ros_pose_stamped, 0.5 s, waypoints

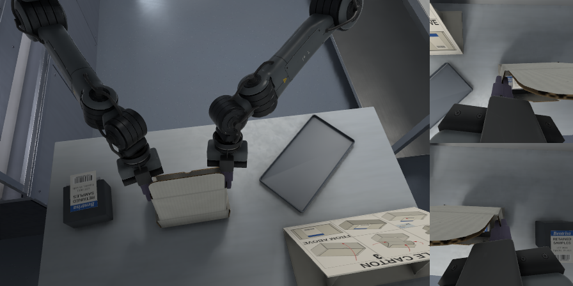R 473 18 1034, 38 16 -91, 47 -88 4, 2. L 418 209 1033, 42 6 -91, 6 -100 -4, 2. Base. Camera 691 207 1792, -45 -5 -89, -12 99 0
right_pose: {position: {x: 0.4734, y: 0.0182, z: 1.0340}, orientation: {x: -0.947, y: -0.241, z: -0.211, w: 0.033}}
right_gripper: {position: 0.0018}
left_pose: {position: {x: 0.4185, y: 0.2089, z: 1.0334}, orientation: {x: -0.976, y: -0.027, z: -0.214, w: 0.025}}
left_gripper: {position: 0.0018}
base: {forward: 0.0000, left: 0.0000, turn_left: 0.000}

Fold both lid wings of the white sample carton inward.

right_pose: {position: {x: 0.4535, y: 0.0214, z: 1.0213}, orientation: {x: -0.944, y: -0.118, z: -0.306, w: 0.040}}
right_gripper: {position: 0.0005}
left_pose: {position: {x: 0.4038, y: 0.1951, z: 1.0211}, orientation: {x: -0.940, y: -0.145, z: -0.305, w: 0.040}}
left_gripper: {position: 0.0000}
base: {forward: 0.0000, left: 0.0002, turn_left: 0.000}
